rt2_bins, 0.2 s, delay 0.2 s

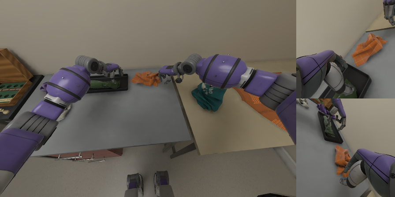R 581 -141 893, 14 0 -99, 70 71 9, 7, tips 15 31 124, 15 62 125, 6 44 75, -10 40 66. L 631 148 896, 10 -6 -99, -88 46 -11, 55, tips 15 -14 125, 23 -83 125, 6 -83 125, -10 -40 66. Base. Head -5 55. Camera 142 -6 1342, 57 -5 -82, -9 -100 0

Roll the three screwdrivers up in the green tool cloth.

0 128 128 128 128 128 128 237 128 128 128 128 128 128 128 128 128 128 128 128 134 119 125 128 130 145 152 128 130 128 128 127 128 128 126 128 128 128 128 128 128 128 128 128
